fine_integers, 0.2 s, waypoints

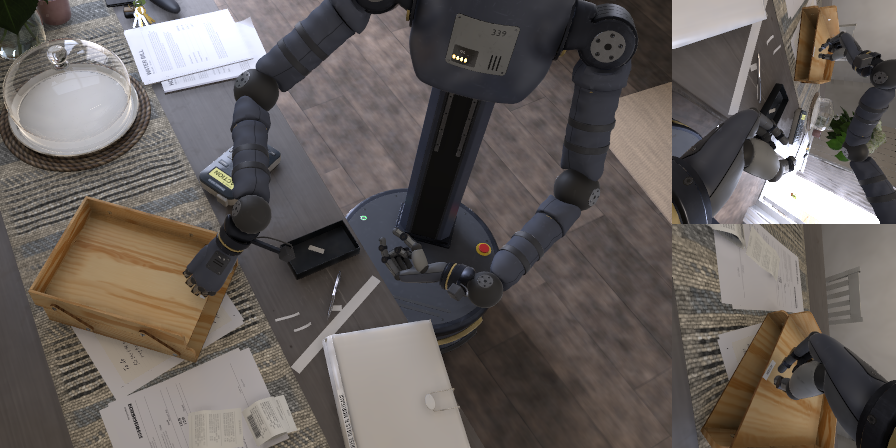R 597 -419 94, -20 -41 -89, 98 -17 -14, 0, tips 15 37 124, 16 57 126, 6 43 73, -10 41 65, -21 40 58. L 400 -78 135, -61 -74 30, -39 60 69, 10, tips 15 -29 124, 15 -65 125, 6 -44 74, -10 -40 66, -21 -39 59. Camera 1285 -43 1433, -56 -10 -82, -26 96 7
59718,-41947,9402,21745,18983,-6422,0,1458,3702,12432,1582,5746,12589,595,4322,7266,-982,4117,6466,-2131,3957,5809,39984,-7768,13480,9503,-8394,610,1033,1526,-2893,12395,1542,-6497,12532,615,-4354,7404,-965,-4050,6576,-2127,-3924,5932

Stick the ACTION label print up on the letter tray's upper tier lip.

59604,-41873,9410,21550,17822,-4796,0,1455,3713,12431,1545,5763,12564,625,4324,7403,-982,4017,6562,-2088,3966,5935,39976,-7777,13477,9505,-8391,611,987,1500,-2835,12418,1555,-6471,12554,613,-4328,7399,-971,-4081,6538,-2105,-3926,5937
